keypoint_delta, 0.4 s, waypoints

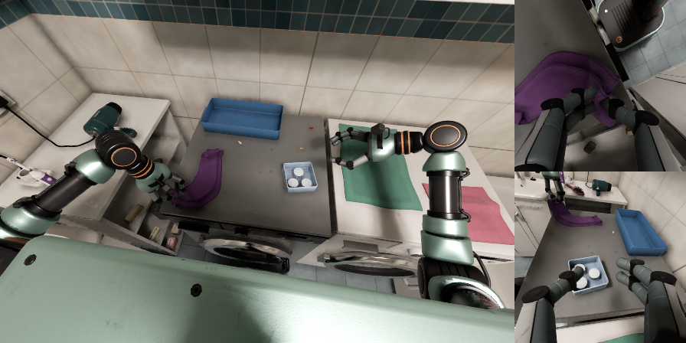R 239 448 364, -79 53 29, 22 -19 96, 46, tips 0 -32 145, 12 30 147, -12 30 147. L -269 558 268, 18 98 0, -63 11 -77, 0, tips 0 7 142, 12 -10 144, -12 -9 145. Base. Head 9 57. Camera 1482, 0 84 54, 100 0 0

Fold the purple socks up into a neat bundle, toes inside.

R501500500498501496500499504t500500499i500501500m500501500 L534447533513499515506497519t500480489i500517492m500517492 B500500500 E499500
